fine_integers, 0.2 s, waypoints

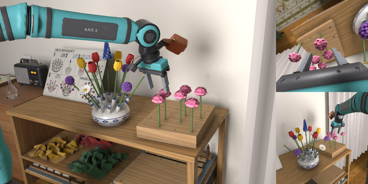R 513 392 219, 12 26 -96, -90 44 1, 66. Base. Camera 740 -611 570, -28 90 -34, 96 28 -6
51295,39151,21873,-15310,24486,2327,6617,0,0,0

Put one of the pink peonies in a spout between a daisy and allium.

51310,39014,21587,-15275,24420,2344,6617,-5,0,1
